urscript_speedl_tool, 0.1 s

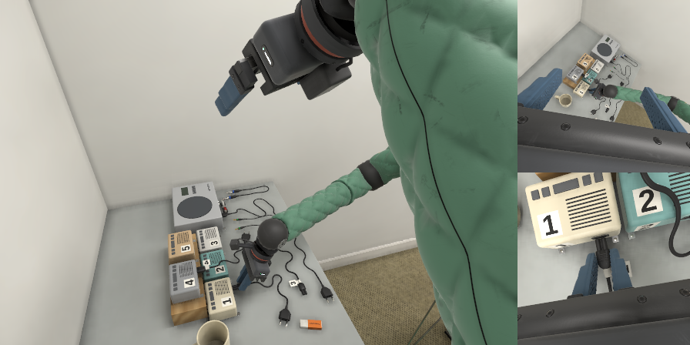R -60 799 585, -45 88 -13, -28 0 96, 19. L 8 116 363, -41 63 67, 79 -12 60, 110. Camera 840, -1 55 83, 100 1 0

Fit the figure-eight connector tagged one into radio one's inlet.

speedl(in_tool([0.028, 0.000, 0.012, 0.00, 0.00, 0.00]), a=5) # right
rq_move(255) # right
speedl(in_tool([0.000, 0.000, 0.000, 0.00, 0.00, 0.00]), a=5) # left
rq_move(0) # left
